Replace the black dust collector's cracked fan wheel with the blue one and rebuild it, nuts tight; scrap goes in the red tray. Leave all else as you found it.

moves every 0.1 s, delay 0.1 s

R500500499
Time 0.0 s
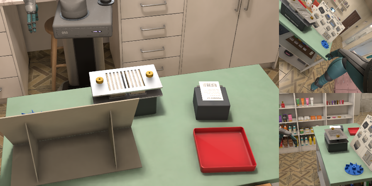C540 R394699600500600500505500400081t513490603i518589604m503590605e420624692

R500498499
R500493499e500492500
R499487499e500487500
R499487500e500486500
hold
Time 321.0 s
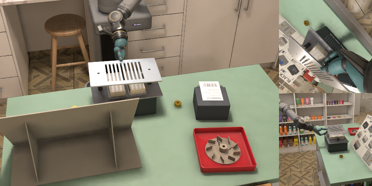C540 R485708545515478404505598479000t513534604i520545604m506546605e520658653

Rt507543464i495480489m498477484
R500498500
hold
hold
hold
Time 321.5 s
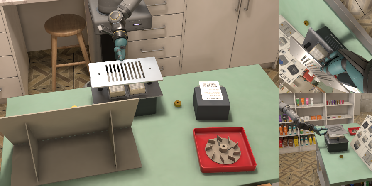C540 R486708545515478404505598479000t513534604i520545605m505546605e520658654

hold
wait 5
R498506500499499500500
R497512500
R498514500
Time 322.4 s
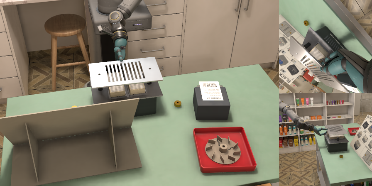C540 R485709545515478404505598478000t513534604i520545605m505546605e520658654

R498512500499499499500
R499510500
R499508500
R499508500499500500500
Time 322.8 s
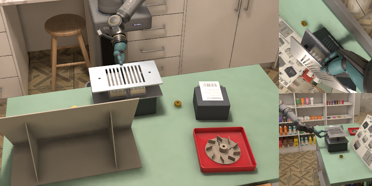C540 R485713545517478404505597478000t513534604i520545605m505546605e521662652

R499507500500500500500
R499506500506500502500
R500503500512500503500
R500500500517500504500
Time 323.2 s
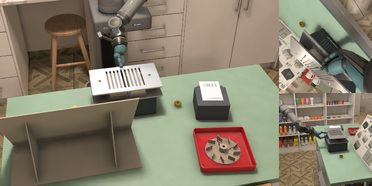C540 R485716545517481403505598482000t513534604i520545605m505546605e521663651

R499499500519500504500
R499498500519499505500
R499497500518499504500t507542465i495478487m498477484
R498497500513500503500
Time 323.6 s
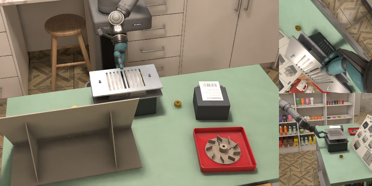C540 R485717545518502402500600502000t513536603i520546605m505546605e516654651

R498498500507500502500
hold
hold
Rt507541467
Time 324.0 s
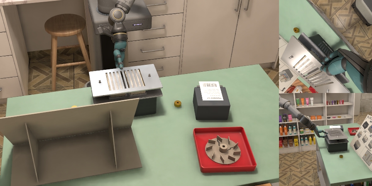C540 R485717545518511402498599511000t513536603i520546605m505546605e512649650

hold
R499500500501500500500t502525487i497488495m499487493
R499500500502500500500t499500500i500499500m500499500
R499499500503500500500t500499500i500501500m500501500
R500498500504500501500t501499500i501501500m501501500
R500498500505500501500t501499499i500502499m501502499
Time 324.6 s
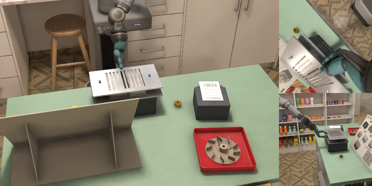C540 R485717545518513402498599512002t512533604i520548606m505548606e512649650

R499498501506500501500t500498499i500502499m500502499
R498498505505500501500t500490500i500509499m500508499
R497498511t500485501i500515500m500514500
R496498518t500481501i500517500m500517500
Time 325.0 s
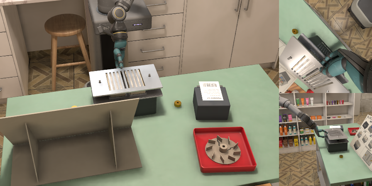C540 R485717545518518403497598518008t513531603i520551605m505551605e511647650

R495496525t500481501i500517501m500518501
R497495528505502492500t500484500i500513500m500513500
R504494526513506477500i500507500e483478508
R511496522521511462500e475479498
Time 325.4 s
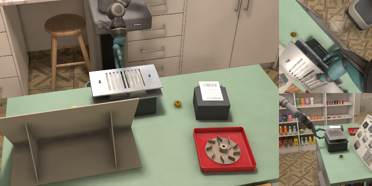C540 R484716552517520404498598520050t513509605i520572606m505572606e510643654

R517499519526516453500e473484490
R521502516528520449500e474490485
R524505515528522448500e477495483
R526506513528525449500
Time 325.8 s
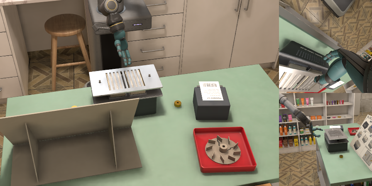C540 R488716559515535407544582538058t513504604i520574605m505575605e502638653

R526507512528527450500
R526507511528530451500
R526508511527533453500
R526508510526535455500
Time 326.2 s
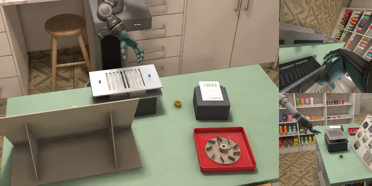C540 R497719563514553416588532535058t513504604i520574605m505575605e497637649

R526509510526537457500e497498501
R526508510525540459500e500496505
R526509510525542461500e503495510
R526509510525544464500
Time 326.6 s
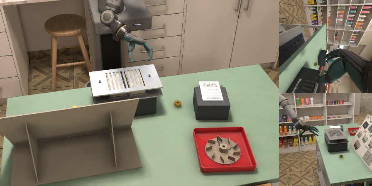C540 R505722567512569429598480497058t513504604i520574605m505575605e495636648

R526510510525546466500
R531511511526542474500
R540515514530533485500
R551518518535521495500
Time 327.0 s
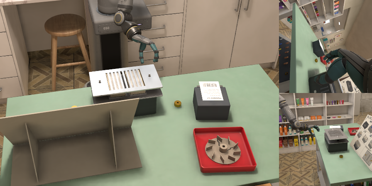C540 R514725570510582444570455445058t513504604i520574605m505575605e496634653

R560519521540511503500
R558517520538504506500
R548510515532502507500
R533502508522501505500
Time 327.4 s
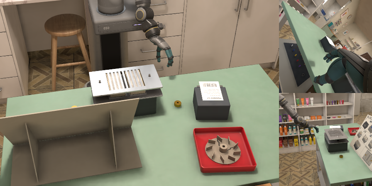C540 R532733578505598481557482420058t513504604i520574605m505575605e495632654

R518496503
R508496501505500501500
hold
hold
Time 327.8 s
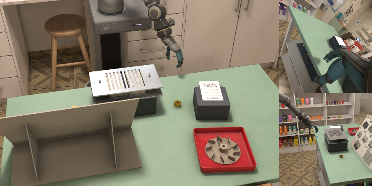C540 R540733580500600499557500418058t513504604i520574605m505575605e487634646

hold
hold
B507498500
B519496500
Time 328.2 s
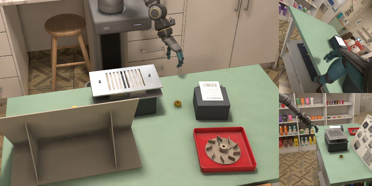C540 R540733580500600500557500418058t513504604i520574605m505575605e487634646

B533493500
B544490500
B553488500
B559486500
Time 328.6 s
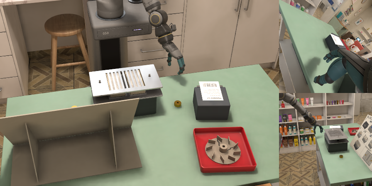C540 R540733565500600500557500418058t513504604i520574605m505575605e486634633

B561486500
B560486500
B555488500
B546490501
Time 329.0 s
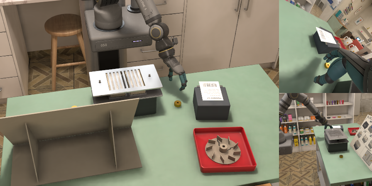C540 R540734539500600500557500418058t513504604i520574605m505575605e486634608

B535492500
B523495500
hold
hold
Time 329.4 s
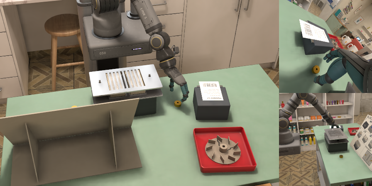C540 R539734525500600500557500418058t513504604i520574605m505575605e486634591

hold
hold
hold
hold
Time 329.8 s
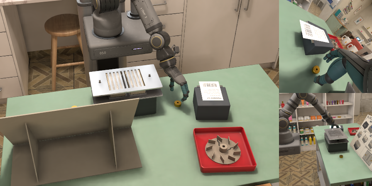C540 R540733526500600500557500418058t513504604i520574605m505575605e486634591

R499501500t500502500i500499500
R500509498t500508500i500493500m500494500
R500518496t500513500i500488500m500488500
R500524496t500513500i500488500m500488500
R500525497t500511500i500488500m500488500
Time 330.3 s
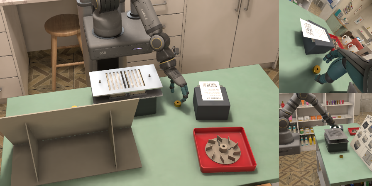C540 R540736525500600500557500418046t513510604i520568605m505570605e487635590

R500521499t500510500i500490500m500489500
R500515499i500495500m500495500
R499509500t500502500i500496500m500495500
R499506500t500502499m500499499
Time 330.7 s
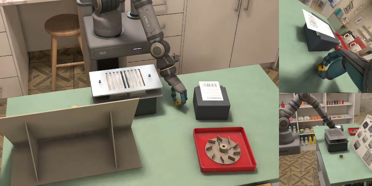C540 R540743524500600500557500418023t513521605i520557605m505557605e492639589

R499504500t500507498i499495499m500496499
Rt501509498
Rt501511498i499493499m500495499
Rt501512497i499493498m500494498
